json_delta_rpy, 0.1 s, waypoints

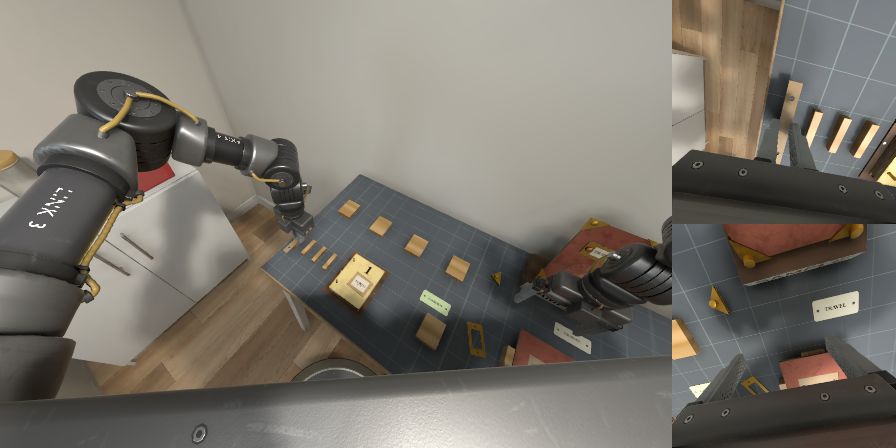R 254 -504 76, 0 1 -100, -66 -76 0, 110. L 535 90 32, 0 0 -100, -65 -76 -1, 15. Base. Camera 126 -5 611, 62 -4 -79, -6 -100 0

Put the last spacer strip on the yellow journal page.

{"right": {"position": {"x": -35.7, "y": -43.7, "z": 0.6}, "rotation": {"roll": -0.5, "pitch": 0.0, "yaw": 0.8}}, "left": {"position": {"x": -2.6, "y": -3.8, "z": 9.8}, "rotation": {"roll": -0.1, "pitch": 0.5, "yaw": 0.1}, "grip": 0.11}, "base": {"forward": -0.2, "left": 0.0, "turn_left": 0.0}}
